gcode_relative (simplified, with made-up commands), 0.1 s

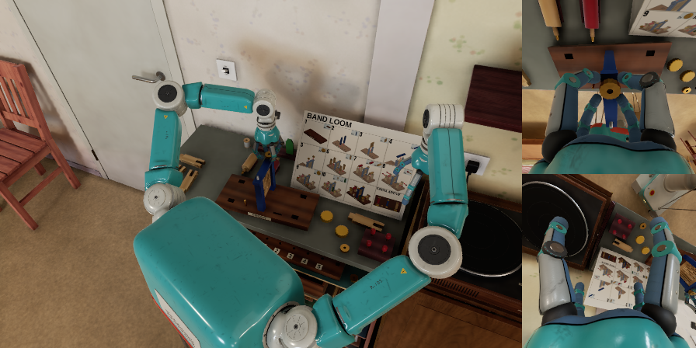R 525 -248 359, 0 0 -100, 1 100 0, 126, tips 0 -73 123, 72 0 123, 0 72 123, -72 0 123. L 452 253 205, -1 0 -100, 92 -39 -1, 37, tips 0 25 123, 25 0 123, 0 -26 123, -25 0 123. Base. Camera -191 -486 1125, 44 54 -72, 72 -69 -8

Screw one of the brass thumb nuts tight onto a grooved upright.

T2 G91 G1 X0.0 Y0.0 Z0.0 A0.2 B-0.1 C12.3 S36.9
